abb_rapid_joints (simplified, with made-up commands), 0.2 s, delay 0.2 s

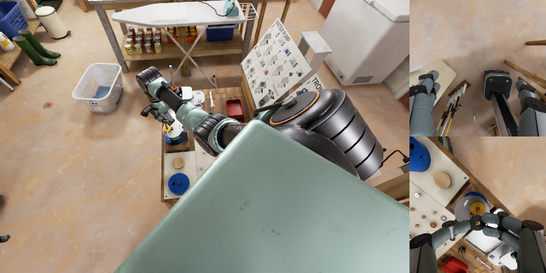R joints 33 11 62 8 -97 -8, 576 -339 992, -4 -3 -100, 100 4 -4, 17, tips 0 -20 129, 12 14 131, -12 15 131. L joints 29 15 84 14 -114 88, 552 337 1086, 0 0 -100, 0 -100 0, 126, tips 0 75 145, 12 -74 147, -12 -74 147. Torso joints 926. Base. Head -50 57. Camera 101 -53 1674, 35 -42 -84, -76 -64 0
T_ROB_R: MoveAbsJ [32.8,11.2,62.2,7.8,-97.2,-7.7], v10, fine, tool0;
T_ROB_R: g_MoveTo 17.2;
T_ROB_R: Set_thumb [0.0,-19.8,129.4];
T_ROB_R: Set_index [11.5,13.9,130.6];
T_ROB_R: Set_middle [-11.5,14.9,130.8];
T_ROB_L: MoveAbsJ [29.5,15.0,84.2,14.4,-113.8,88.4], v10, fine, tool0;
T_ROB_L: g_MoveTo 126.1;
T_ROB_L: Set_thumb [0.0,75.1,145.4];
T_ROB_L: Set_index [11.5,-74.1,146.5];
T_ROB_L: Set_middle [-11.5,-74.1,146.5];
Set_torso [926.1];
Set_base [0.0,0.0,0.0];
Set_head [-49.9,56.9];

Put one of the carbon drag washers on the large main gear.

T_ROB_R: MoveAbsJ [33.1,10.6,56.5,7.2,-91.7,-8.1], v150, fine, tool0;
T_ROB_R: g_MoveTo 2.3;
T_ROB_R: Set_thumb [0.0,-16.0,126.6];
T_ROB_R: Set_index [11.5,12.7,130.4];
T_ROB_R: Set_middle [-11.5,11.7,129.5];
T_ROB_L: MoveAbsJ [29.5,15.1,84.1,14.4,-113.8,88.4], v10, fine, tool0;
Set_base [-0.1,0.0,0.0];
